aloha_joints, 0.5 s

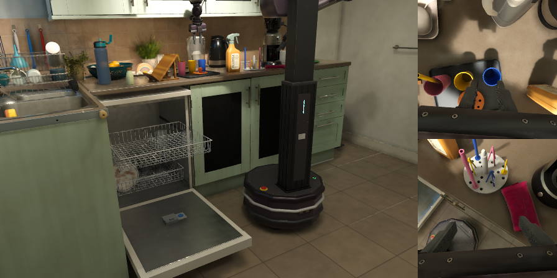R joints 61 79 -91 127 -37 -18 77, 402 -195 1060, 35 36 -86, 72 -70 0, 110. L joints 84 65 -89 88 -70 -5 116, 559 372 1125, 26 -6 -97, 5 -100 7, 32. Torso joints 940. Base. Camera -1645 1081 1219, 89 -31 -33, -34 -94 -3
[1.463, 1.127, -1.556, 1.532, -1.222, -0.090, 2.019, 0.29, 1.063, 1.378, -1.588, 2.223, -0.644, -0.314, 1.349, 1.00, 0.940, 0.000, 0.000, 0.000]

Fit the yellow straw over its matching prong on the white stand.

[1.457, 1.198, -1.556, 1.227, -1.292, 0.077, 1.641, 0.29, 1.064, 1.376, -1.588, 2.221, -0.645, -0.314, 1.349, 1.00, 0.940, 0.000, 0.000, 0.000]
